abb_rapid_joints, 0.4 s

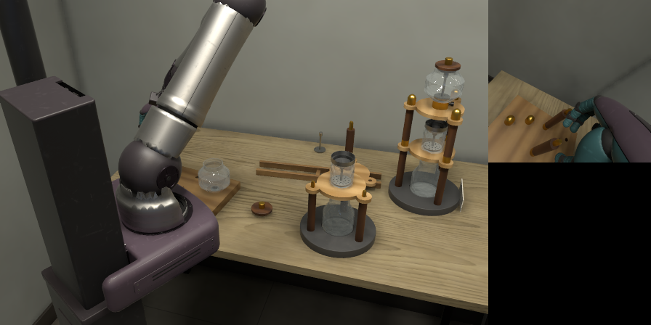R joints -2 44 54 110 -2 24 -65, 306 381 190, 0 0 -100, -30 95 0, 38, tips 15 20 124, 24 73 125, 7 73 126, -10 40 66, -21 39 60. Torso joints 672. Base. Camera -327 -701 848, 56 64 -52, 74 -68 -3
MoveAbsJ [-2.1,44.1,53.7,109.5,-1.9,23.8,-64.8], vmax, fine, tool0;
g_MoveTo 37.8;
Set_thumb [14.6,20.1,124.2];
Set_index [23.6,73.0,125.4];
Set_middle [6.6,72.9,125.6];
Set_ring [-10.1,40.2,66.0];
Set_little [-21.4,38.8,59.7];
Set_torso [671.8];
Set_base [0.0,0.0,0.0];

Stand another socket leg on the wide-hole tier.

MoveAbsJ [-2.3,44.8,53.3,109.8,-2.2,22.7,-65.1], vmax, fine, tool0;
Set_thumb [14.8,19.9,124.2];
Set_index [23.6,72.9,125.4];
Set_middle [6.6,73.0,125.6];
Set_ring [-10.1,40.2,65.7];
Set_little [-21.2,38.8,59.7];
